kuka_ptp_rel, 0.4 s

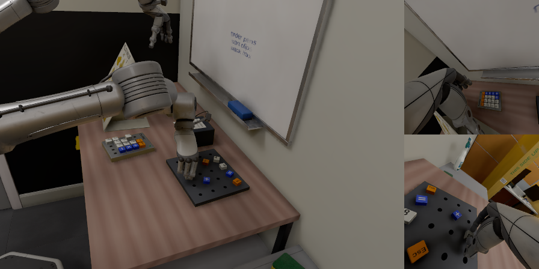R joints 98 39 -111 84 107 -96 172, 661 -242 787, -4 2 -100, -46 -89 0, 5, tips 17 36 122, 18 67 124, 7 47 78, -10 44 69. L joints 116 41 -96 47 -91 81 -122, 799 162 1114, 0 0 -100, -87 -49 0, 104, tips 9 10 133, 25 -112 135, 6 -113 135, -11 -113 131. Torso joints 569. Base. Camera 214 -817 1379, 56 65 -51, 79 -61 8

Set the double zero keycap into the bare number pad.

R: PTP_REL {A1 0.74, A2 0.53, A3 0.27, A4 0.55, A5 0.38, A6 -0.61, A7 0.01}
R: GRIP(0.0)
R: SET_thumb({thumb_x 0.0, thumb_y 1.9, thumb_z -0.4})
R: SET_index({index_x -0.2, index_y -1.3, index_z -0.7})
R: SET_middle({middle_x 0.1, middle_y 0.1, middle_z -4.5})
R: SET_ring({ring_x 0.0, ring_y 1.1, ring_z -4.0})
L: PTP_REL {A1 0.04, A2 0.08, A3 0.00, A4 0.14, A5 -0.01, A6 0.01, A7 0.07}
